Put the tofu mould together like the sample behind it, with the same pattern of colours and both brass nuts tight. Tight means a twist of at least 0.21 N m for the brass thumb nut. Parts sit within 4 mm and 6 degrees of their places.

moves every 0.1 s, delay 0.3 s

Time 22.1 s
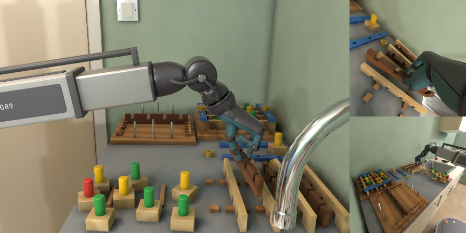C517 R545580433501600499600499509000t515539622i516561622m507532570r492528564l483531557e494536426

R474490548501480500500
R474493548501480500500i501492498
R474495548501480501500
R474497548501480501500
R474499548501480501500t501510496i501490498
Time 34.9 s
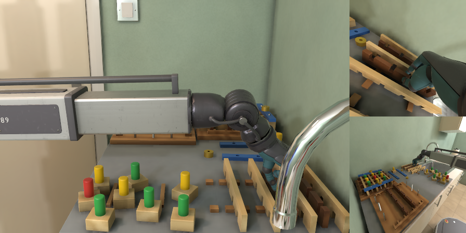C517 R567597422501599515600499499000t515538622i516560622m507532575r492528567l484530558e513549414

R500489500i501491498
R498478503500499500500m500500499
R495467507500497501500
R487462518500492501500
R479463528500487500500
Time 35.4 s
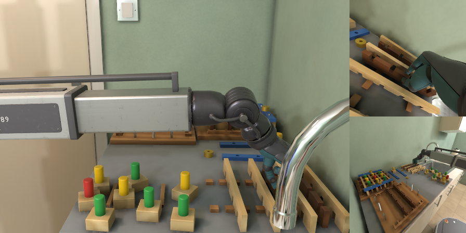C517 R567595422501599515600499499000t515538622i516560622m507533570r492528564l483531556e513548414

R472470537500483500500
R469478541500481500500
R468485543500480500500
R467489544501480501500
R467493544501480501500
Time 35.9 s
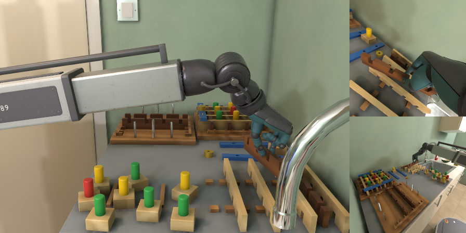C517 R558578433498599515599499516000t515538622i516560622m507532570r492529564l483531556e508533419

R467496544501479501500t502511496i501492498
R467498544500479500500
R467499544501480501500
R467500544501480501500
R468501544501480501500
